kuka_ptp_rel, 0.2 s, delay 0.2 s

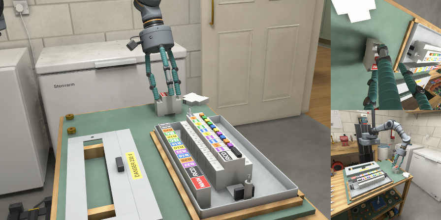R joints -19 -2 63 69 -48 67 -38, 664 97 89, 7 -42 -90, 85 -45 27, 66. Torso joints 873. Base. Camera 436 -789 428, 22 89 -40, 97 -26 -5

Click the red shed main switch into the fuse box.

PTP_REL {A1 -0.04, A2 -0.04, A3 -0.25, A4 0.70, A5 -0.30, A6 -0.77, A7 1.05}
GRIP(43.0)
